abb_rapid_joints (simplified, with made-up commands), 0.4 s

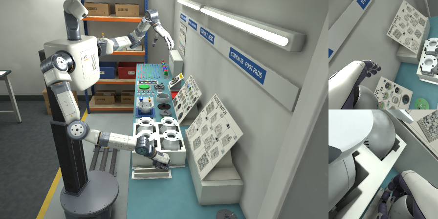R joints 30 24 -37 61 49 -39 -20, 637 -201 25, 5 3 -100, 87 49 6, 0, tips 18 35 106, 18 57 108, 6 43 71, -10 41 63, -21 39 57. L joints 80 72 -38 111 92 -95 15, 470 343 572, 0 0 -100, -93 38 0, 96, tips 15 21 118, 21 -114 119, 4 -115 121, -13 -115 117, -28 -113 96. Torso joints 862. Base. Camera 858 -1173 929, -20 86 -47, 97 24 4
T_ROB_R: MoveAbsJ [30.4,23.6,-37.0,60.9,49.1,-38.6,-19.5], v10, fine, tool0;
T_ROB_R: g_MoveTo 0.1;
T_ROB_R: Set_thumb [17.5,34.8,105.6];
T_ROB_R: Set_index [18.5,56.6,108.3];
T_ROB_R: Set_middle [6.4,43.2,70.9];
T_ROB_R: Set_ring [-9.6,40.9,62.8];
T_ROB_R: Set_little [-21.3,39.4,56.8];
T_ROB_L: MoveAbsJ [79.7,72.0,-38.2,110.6,92.1,-94.8,15.5], v10, fine, tool0;
T_ROB_L: g_MoveTo 96.0;
T_ROB_L: Set_thumb [15.0,20.8,117.9];
T_ROB_L: Set_index [21.2,-114.5,118.7];
T_ROB_L: Set_middle [4.2,-115.1,120.7];
T_ROB_L: Set_ring [-12.7,-115.3,116.6];
T_ROB_L: Set_little [-28.0,-112.8,96.2];
Set_torso [861.6];
Set_base [0.0,0.0,0.0];

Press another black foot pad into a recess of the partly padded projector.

T_ROB_R: MoveAbsJ [30.3,23.8,-36.9,61.3,49.0,-38.8,-19.3], v10, fine, tool0;
T_ROB_R: g_MoveTo 0.0;
T_ROB_R: Set_thumb [17.6,35.8,105.5];
T_ROB_R: Set_index [18.8,54.2,107.2];
T_ROB_R: Set_middle [6.3,43.2,70.7];
T_ROB_R: Set_ring [-9.7,40.9,62.5];
T_ROB_R: Set_little [-21.0,39.4,57.2];
T_ROB_L: Set_thumb [15.1,20.9,117.9];
T_ROB_L: Set_index [21.3,-115.2,118.1];
T_ROB_L: Set_middle [4.3,-116.0,119.9];
T_ROB_L: Set_ring [-12.6,-114.6,117.0];
T_ROB_L: Set_little [-28.0,-112.8,96.3];
Set_base [0.0,-0.1,0.0];
